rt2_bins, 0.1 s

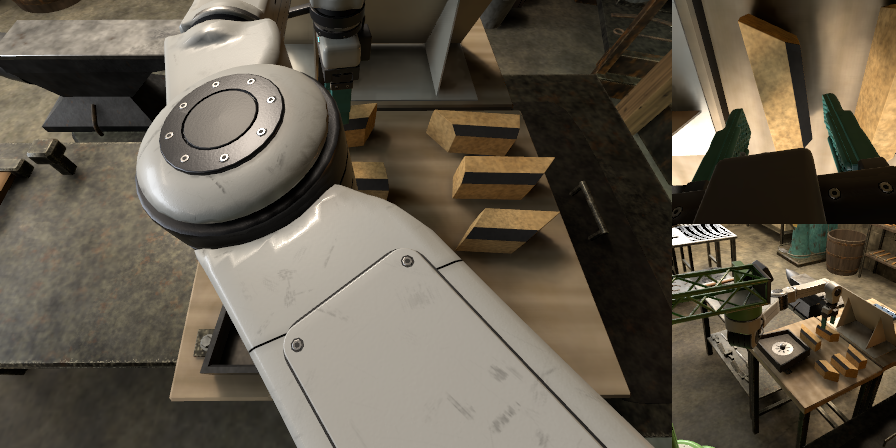R 933 246 953, 0 0 -100, -97 -25 0, 67. Base. Head 6 62. Camera 506 202 1322, 47 5 -88, 11 -99 0

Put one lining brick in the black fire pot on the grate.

0 128 128 122 129 128 127 73 128 128 128 128 128
